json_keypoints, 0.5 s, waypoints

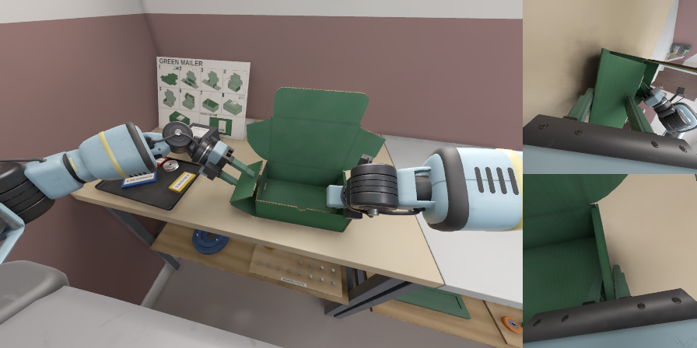R 532 -146 25, 48 -8 -87, 2 -100 10, 14. L 539 139 61, 1 -82 -58, 0 -58 82, 56. Base. Head 12 45. Camera 201 17 436, 69 15 -71, 21 -98 0
{"right": {"points": [474.6, -137.0, 129.9, 531.9, -128.9, 23.3, 532.5, -163.1, 26.6]}, "left": {"points": [537.4, 237.3, 129.9, 538.7, 117.4, 91.7, 538.5, 161.2, 29.6]}, "base": [0.0, 0.0, 0.000], "head": [0.208, 0.785]}

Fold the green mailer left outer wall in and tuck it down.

{"right": {"points": [473.8, -134.9, 118.0, 534.2, -130.7, 13.2, 534.4, -162.8, 17.0]}, "left": {"points": [530.0, 136.0, 191.8, 539.4, 50.2, 101.5, 539.0, 111.1, 69.8]}, "base": [0.0, 0.1, 0.000]}
